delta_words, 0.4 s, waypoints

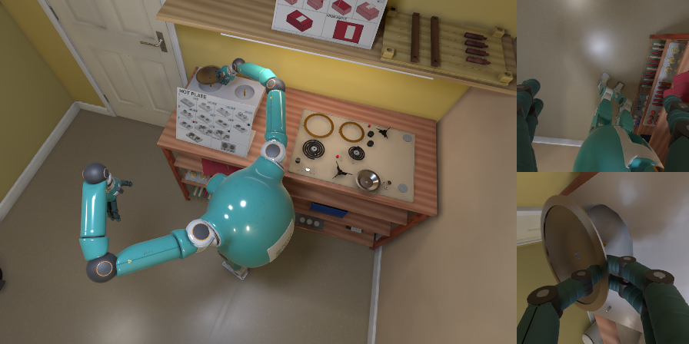R -183 1311 1298, -51 78 35, 67 62 -41, 0, tips 0 -8 144, 12 5 146, -12 6 146. L -498 1116 446, 0 100 0, 18 0 98, 126, tips 0 75 145, 12 -74 147, -12 -74 147. Base. Camera 2313, 3 89 46, 100 -3 0

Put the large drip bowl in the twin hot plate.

R left 1 down 9 away 2 tipaway 0t500528482i500483492m500481491 L right 1 B500500500
